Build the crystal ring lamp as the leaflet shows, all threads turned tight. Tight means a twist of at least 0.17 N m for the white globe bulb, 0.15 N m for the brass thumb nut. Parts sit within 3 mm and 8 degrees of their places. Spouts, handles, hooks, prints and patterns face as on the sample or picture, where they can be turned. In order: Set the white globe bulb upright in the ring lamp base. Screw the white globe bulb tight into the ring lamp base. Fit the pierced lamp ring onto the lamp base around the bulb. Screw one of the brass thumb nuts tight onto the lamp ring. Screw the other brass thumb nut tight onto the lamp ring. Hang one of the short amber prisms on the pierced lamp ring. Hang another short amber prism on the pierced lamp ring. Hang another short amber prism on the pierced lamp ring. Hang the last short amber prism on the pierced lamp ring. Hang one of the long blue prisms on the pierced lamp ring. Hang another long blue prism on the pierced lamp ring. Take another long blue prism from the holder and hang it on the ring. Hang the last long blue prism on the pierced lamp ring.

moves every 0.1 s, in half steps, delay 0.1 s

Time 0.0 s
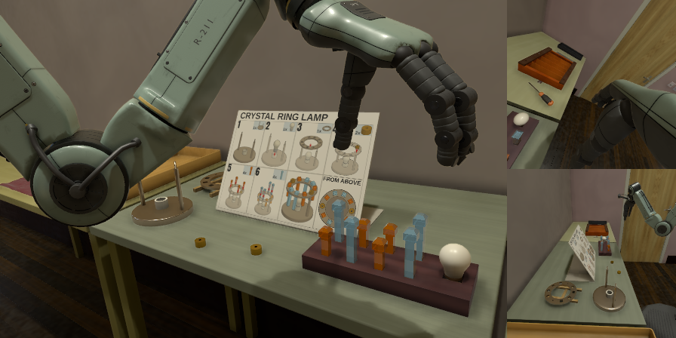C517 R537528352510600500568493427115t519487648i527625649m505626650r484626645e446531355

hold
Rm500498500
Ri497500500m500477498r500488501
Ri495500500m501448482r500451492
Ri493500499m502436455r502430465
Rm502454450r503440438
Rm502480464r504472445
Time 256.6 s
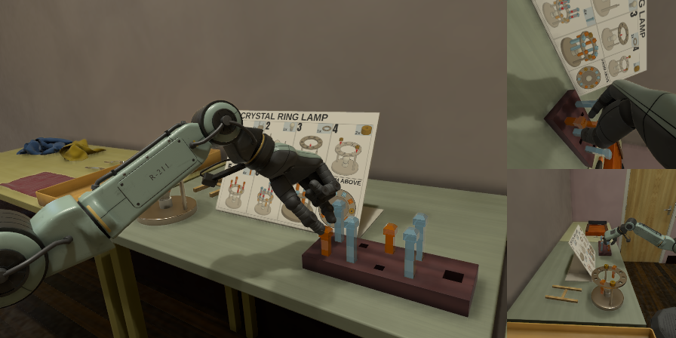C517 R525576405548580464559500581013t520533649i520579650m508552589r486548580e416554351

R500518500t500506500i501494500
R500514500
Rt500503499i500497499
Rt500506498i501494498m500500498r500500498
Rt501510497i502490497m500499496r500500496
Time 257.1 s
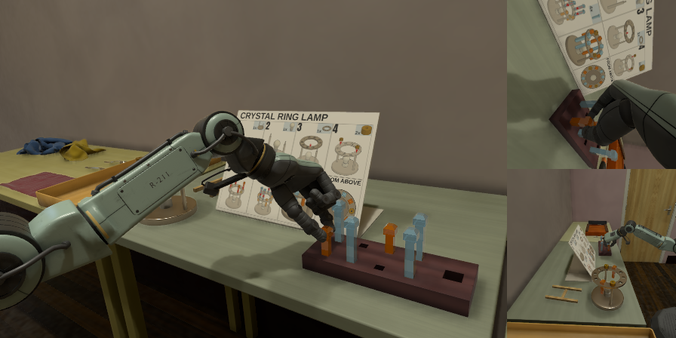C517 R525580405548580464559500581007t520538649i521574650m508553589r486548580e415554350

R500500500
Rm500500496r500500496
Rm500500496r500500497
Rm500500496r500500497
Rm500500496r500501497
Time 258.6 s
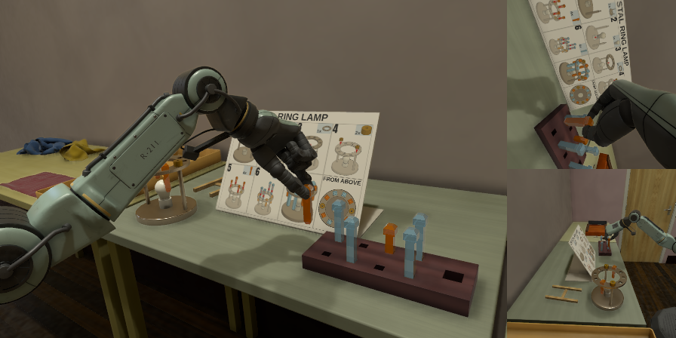C517 R518562412555580475542500591006t520539648i522573650m508554576r486552567e416553352

R455486543500462503500
R455488543500462503500
R458486543500462500500
R457486544500462500500
R457486544501464501500
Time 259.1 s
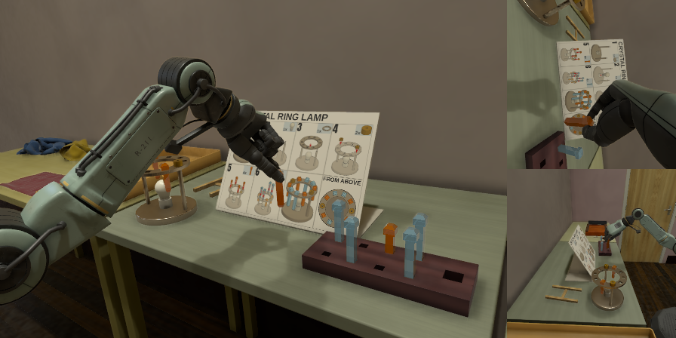C517 R505557426561579497504501600006t520539648i522573650m508554576r486552567e415553352

R457486542501464501500
R458484543501462501500
R458484543500462503500
R460486542500462503500
R460486542500462500500
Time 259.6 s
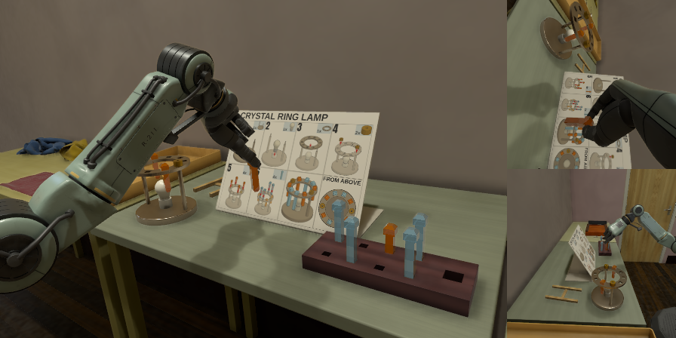C517 R492553439557580519468500595006t520539648i522573650m508554576r486552567e417552355

R459486544500464500500t502509498i500491498
R458486546500464503500
R459484544500462503500
R461484543501462501500
R461486543501462501500
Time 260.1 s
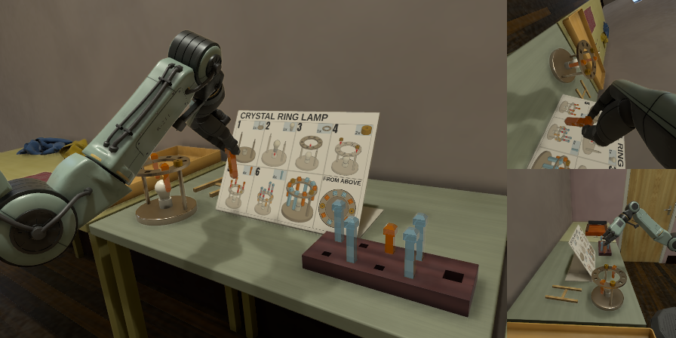C517 R480549452547580538437500577005t520539648i521573650m508554576r486552567e421547361

R458486543500462500500
R459484544500464500500t501508498i501492497
R459484544499464501500t501507498
R459484544499462501500i501493498
R462484544501462501500t500509498i501491498
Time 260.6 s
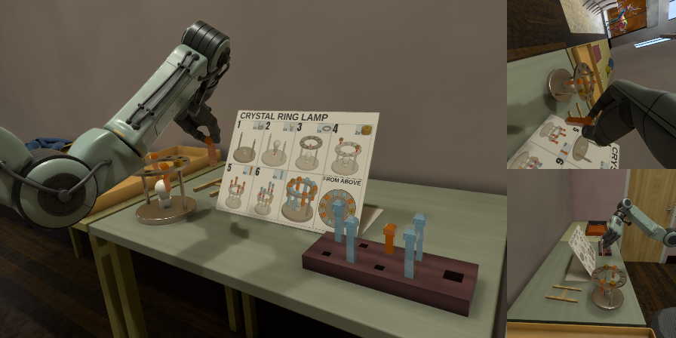C517 R468545465530580552413501550006t521539648i521573650m509554576r486552567e426539371

R461484546501464501500
R462484544500464500500t501510497i502490497
R459484544500462500500
R461484546500462500500t501508498i501492498
R461486546500464500500i501491497
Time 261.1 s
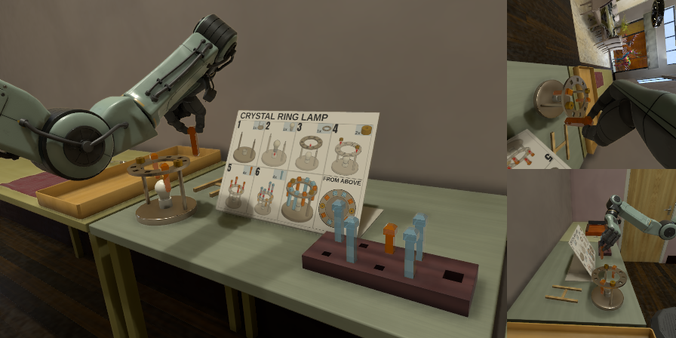C517 R456541479510580559401500515005t520539648i522573650m509554576r486552567e429526383

R462492544500466500500t501509498i501490497
R465502542500468500500
R477518528500478500500t501510497
R488532511500490500500
R497524503500496500500
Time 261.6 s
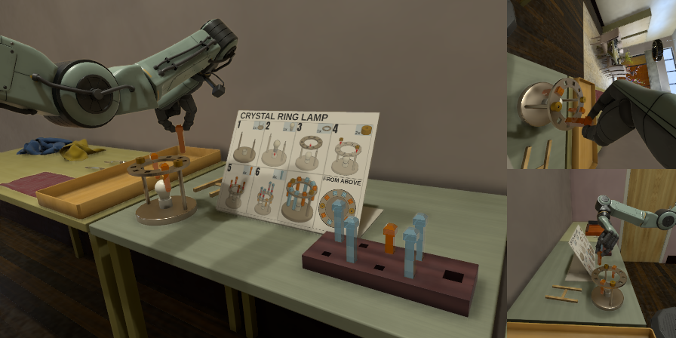C517 R447541489493580560401500489006t520539649i521573650m509554576r486552567e430510395

R500506500
hold
hold
hold
R501506501499498501500
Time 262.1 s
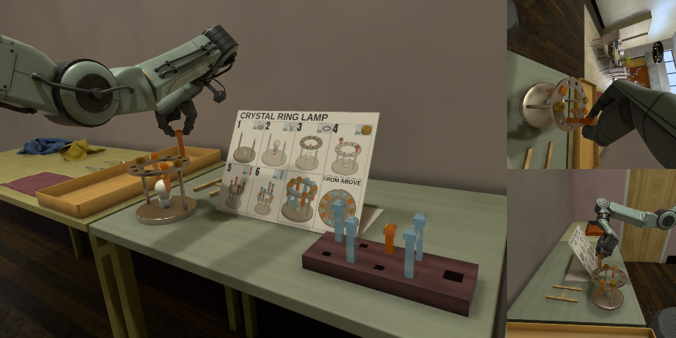C517 R446544489492580560401500487005t520539648i521573650m509554576r486552567e430510395

R503512503496496501500
R501516501
R500520500
R500526500
R500530500
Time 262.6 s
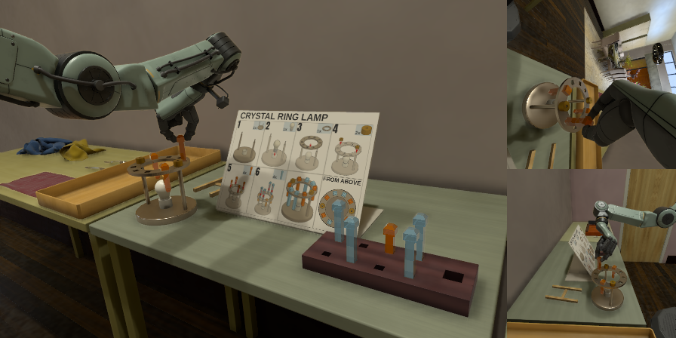C517 R447549489491581558401499485005t520539648i521573650m509554576r486552567e431507396

R500538500
R499542499
R499536499
R501524499t500507498i501493498
R501518499t500502499i500498499
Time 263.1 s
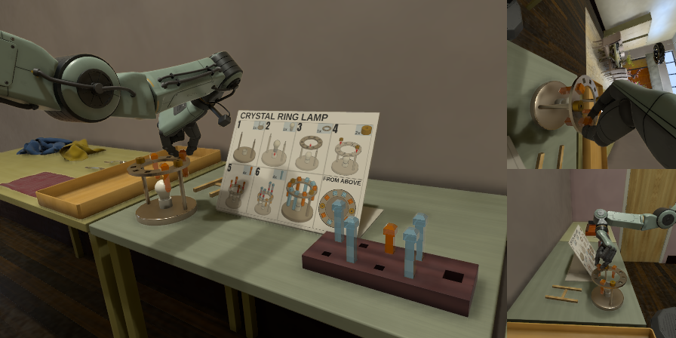C517 R447559489491581558401499485005t520539648i521573650m509554576r486552567e431508396

R500514500t500499500i500501500
R500508500
R500502500t500499500i500501500
hold
Rt500497500i499503500
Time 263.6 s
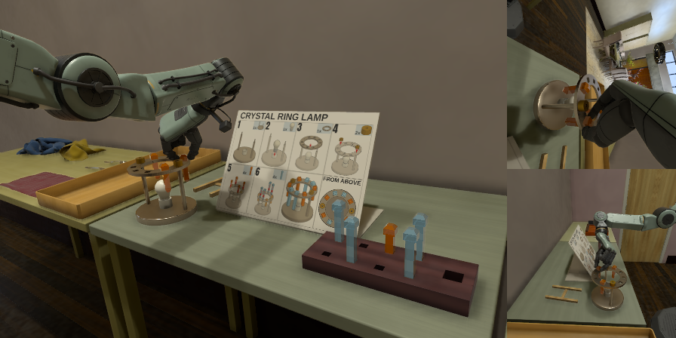C517 R447561489491581558401500485008t520537649i521575650m509554576r486552567e431508396

Rt500497500i499504500
Rm500500502r500499502
R500496500m500499506r500497507
R500480500m500497507r500497508
R501460499m499499508r500498508
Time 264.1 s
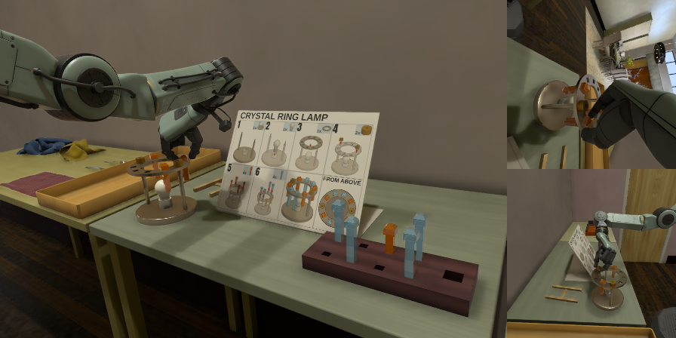C517 R447561489491581558401499485013t520534648i520579650m509553579r486550572e431508396

R512448489500508500500r500499506
R522444479500516500500m500501505
R535460470500524500500
R546486459501530501500m500500503r500500501
R552506453501534501500m500500502
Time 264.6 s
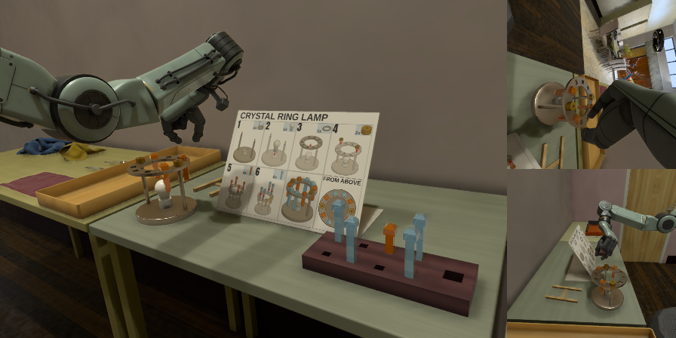C517 R453548484500581559400500499013t520534648i520579650m508552588r487548579e431515391

R556512452500536500500
R555512453500538500500
R553512454500538500500
R553512454500536500500
R553510454500536500500
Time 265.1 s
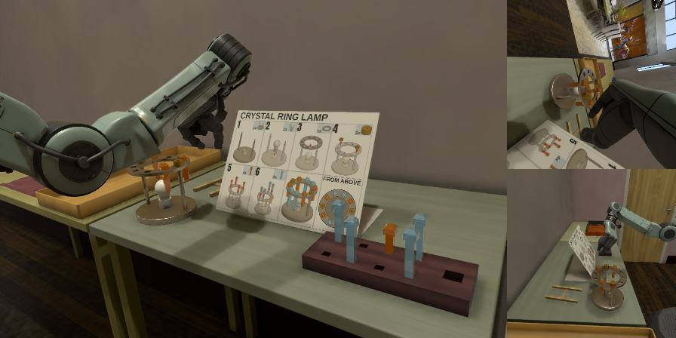C517 R469551471520581555406499534013t520534648i520579650m508552589r487548580e431530377

R553510454501536499500
R555512456501536499500
R555512456500536500500
R555510456500536500500
R555510456499536499500
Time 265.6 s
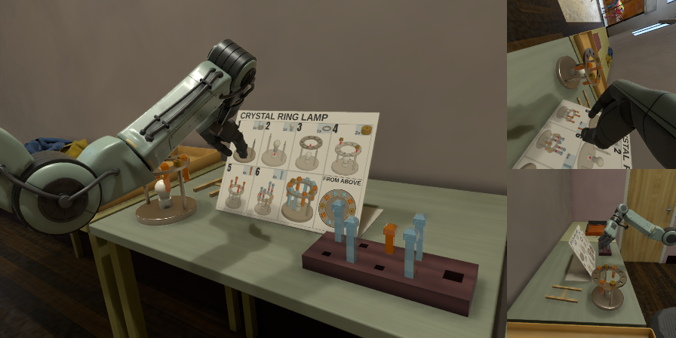C517 R485554458537581546424499565013t520534648i520579650m508552589r487548580e429539366

R555510456499536499500
R552512456500536497500
R553510457500536497500
R555510456500536500500
R556510457500536500500
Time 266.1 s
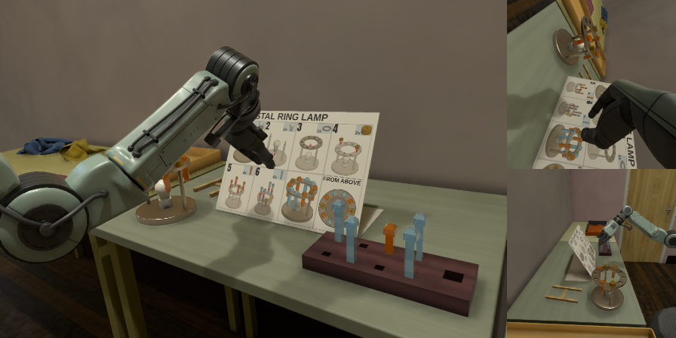C517 R500557446550581531447500585013t520534648i520579650m508552589r487548580e427544359

R556512457500536497500
R555512456500536497500
R553510457499536499500
R556510457499538499500
R556510457499538499500
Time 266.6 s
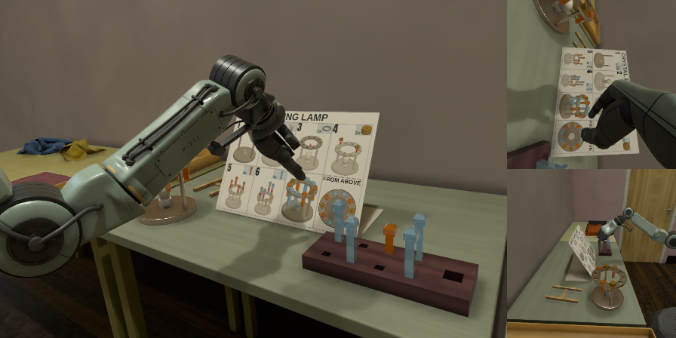C517 R516560433558581512480500598013t520534648i520579650m508552589r487548580e427546355

R556510457499536499500
R557510459500536497500
R557510459500536497500
R556510457499536499500
R557510459500536500500
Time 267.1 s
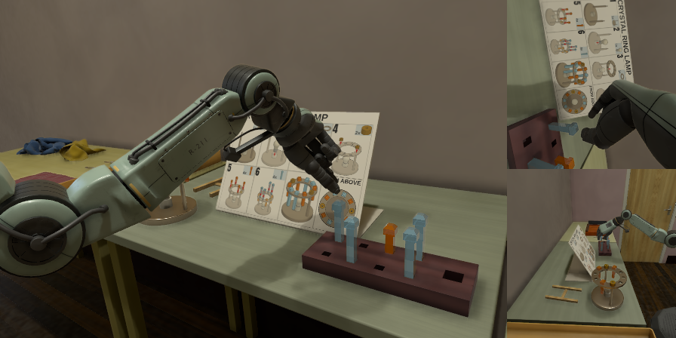C517 R534563418559580489519500598013t520534648i520579650m508552589r487548580e429546354

R557510459500536500500
R559510457499536499500
R557516459499536499500
R553526460499534499500
R540534470499524499500
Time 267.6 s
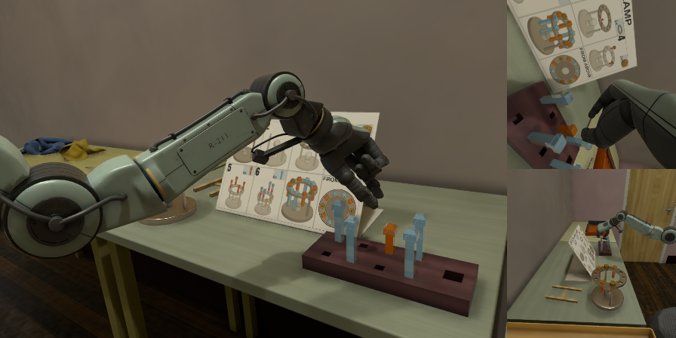C517 R550567405551580469552500586013t520534648i520579650m508552589r487548580e435541355

R520538486500512497500
R506528497
R499514501
hold
hold
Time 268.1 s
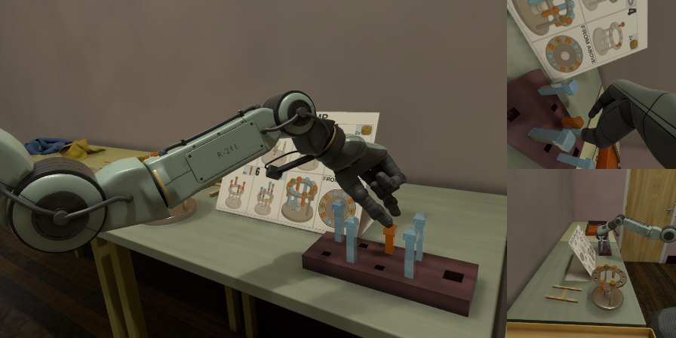C517 R554574402549580465559500581013t520534648i520579650m508552589r487548580e437539355

hold
R500508500
R500516500
R500522500
R500522500t499501500i500498500
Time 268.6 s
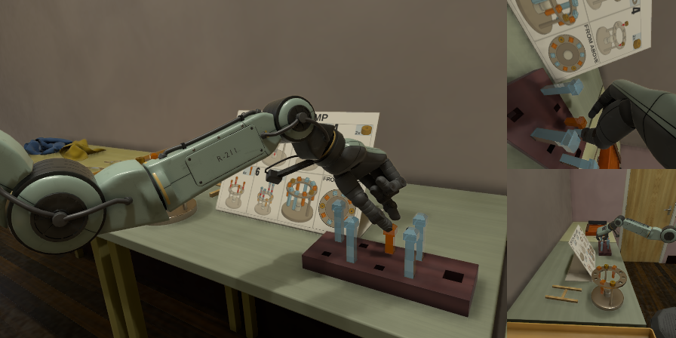C517 R554576402549580465559500581013t520534648i520579650m508552589r487548580e436539355

R500518500t500504500i501495500
R500512500i501495500
R497508500t500504500i500495500
Rt500501500i500498500
R500500500t500504499i500495498m500500499r500500499
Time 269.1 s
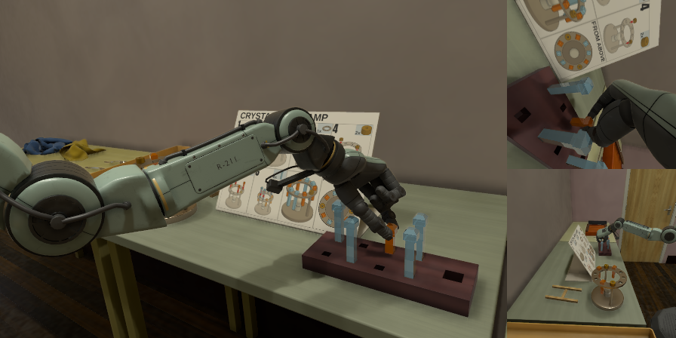C517 R553580402549580465559500581007t519537649i521574650m508552589r487548580e436540355

Rt501508498i502492497m500500496r500500496
Rt501509497i502491497
Rm500500496r500500496
Rm500500496r500500497
Rm500500496r500500497
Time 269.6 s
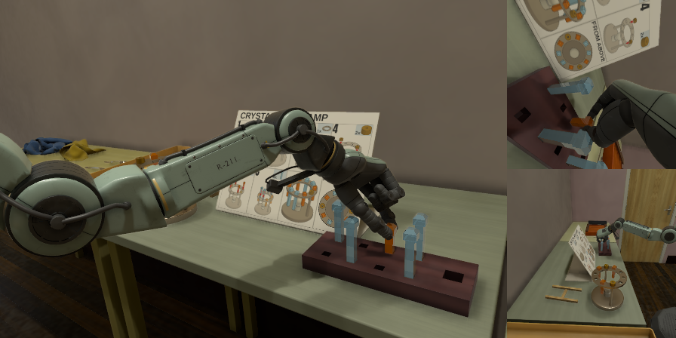C517 R554580402549580465559500581005t520538648i522573650m508552584r487548575e436540355

R500496500m500500496r500501497
R500480500m500500496r500501497
R500460500
R500444500m500500497r500501497
R500434500
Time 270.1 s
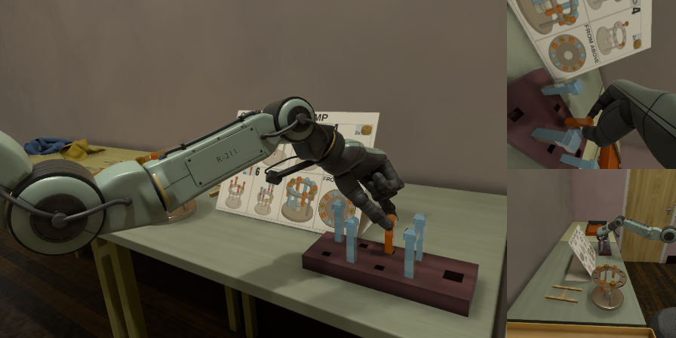C517 R554575402549580465559500581005t520539648i522573650m508553579r487549571e436540355

R500430500m500501498r500501498
R500432500
R499432501499500501500m500501499r500502499
R494432503499498501500
R480440511500492500500
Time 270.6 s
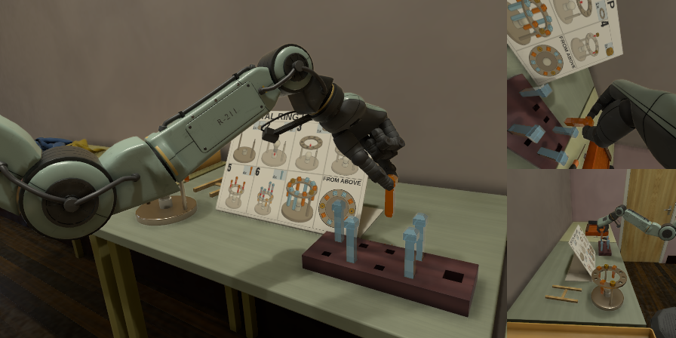C517 R553555402549580465558500581006t520539648i522573650m508554576r486551568e439536357

R461448520500482500500
R441468531499474501500
R428484538499468501500
R423494541500464500500
R423496541500464500500
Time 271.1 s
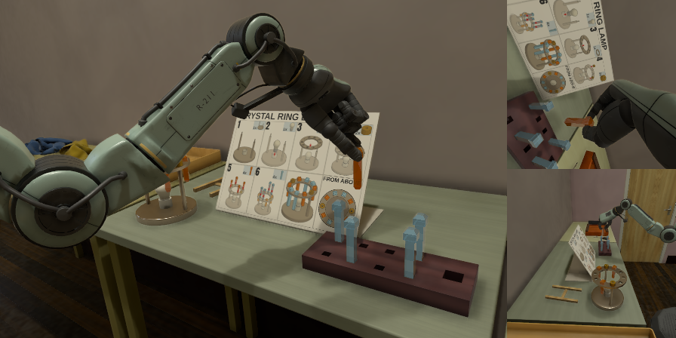C517 R539545410556579477538500592006t520539648i522573650m508554576r486552568e436539357

R424498539500464503500
R424498539500464503500
R424498542501464501500
R424498542501464501500
R423496541499464501500
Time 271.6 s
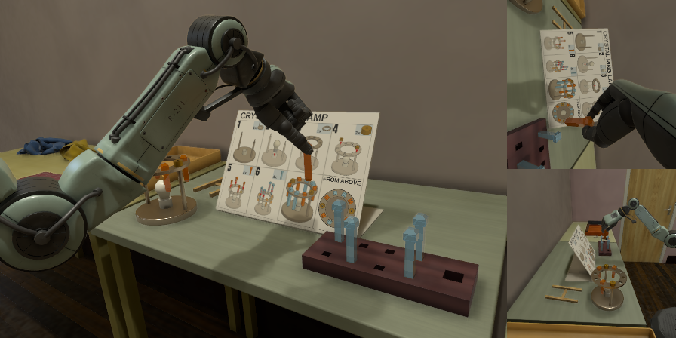C517 R518544423561579498504500600006t520539648i522573650m508554576r486552568e428545356

R426496541499464501500t502508498
R426498541500462503500
R426498541500462503500
R424496542500464503500
R424496542501464501500
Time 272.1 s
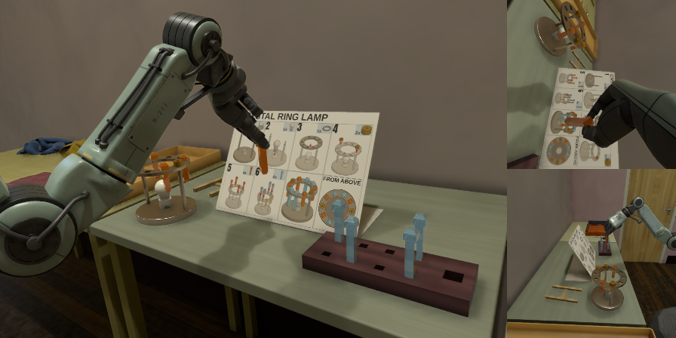C517 R499543434559579516473501596006t520538648i522573650m508554576r486552568e423547357

R427498542501464501500
R427496542500464503500
R428496541500462503500
R427496542500462503500
R427496542499464501500
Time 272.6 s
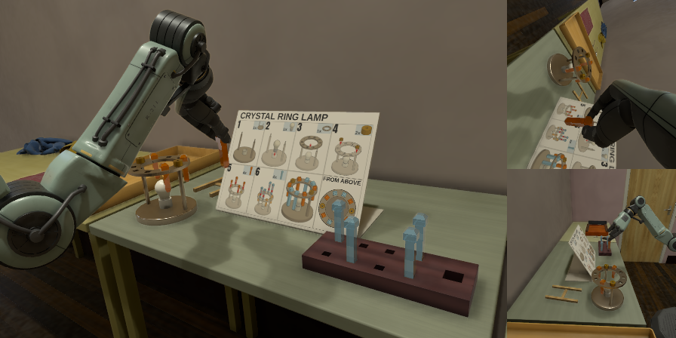C517 R478541446549580535441500581006t520538648i522573650m508554576r486552568e421547361

R426496544500464500500
R427496542501464501500
R428494541500464503500
R430494542500464503500
R428496544501464501500
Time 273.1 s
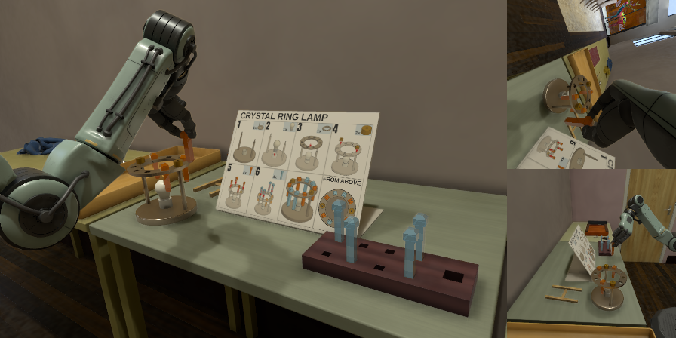C517 R456540459534580550417500556006t520538648i522573650m508554576r486552568e419545368

R428496544500464500500
R430494542500464500500
R430492542501462501500
R428494544500462503500
R428494544499464501500
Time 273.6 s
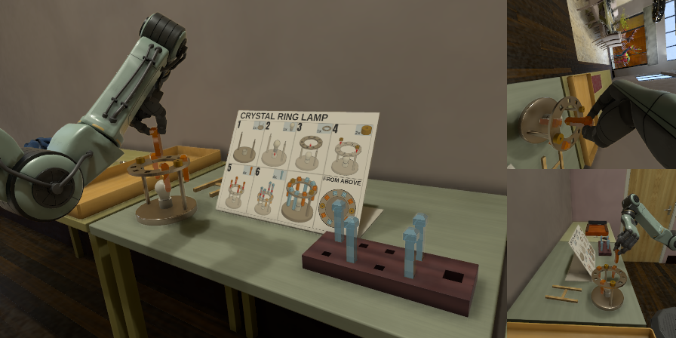C517 R433538473512580559402500520006t520538648i522573650m508554576r486552568e417539378

R430496542500466500500
R433504542500466500500
R440514538500468500500
R461526523501480501500
R483532508501492501500
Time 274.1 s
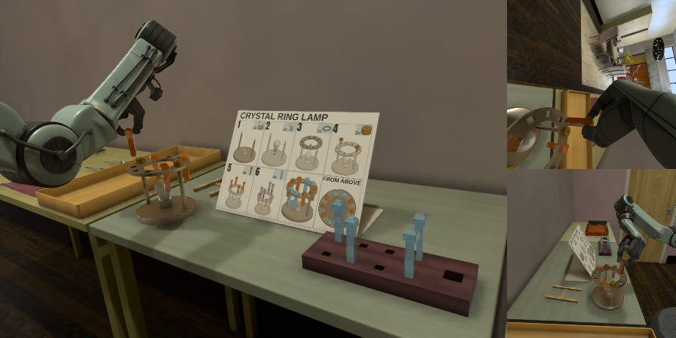C517 R414540484493580559401500488006t520538648i522573650m508554576r486552568e413531390

R497520500
R501506499
hold
R500500500
hold
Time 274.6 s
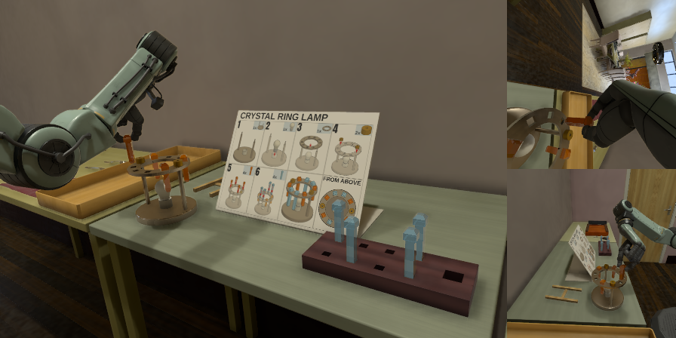C517 R413544485492580560401500487006t520538648i522573650m508554576r486552568e411532390

hold
R500506500
R501514501499498501500
R500520503
R501520501
R500524500
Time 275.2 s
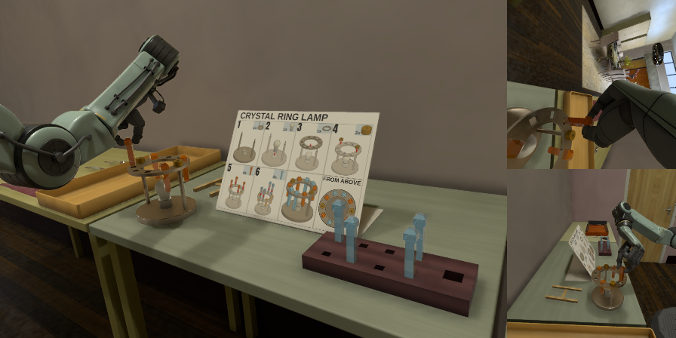C517 R413547485491580559401499486006t520538648i522573650m508554576r486552568e411532390

R500530500
R499538499
R501542499
R501534499
R500526500t500506499i500494499
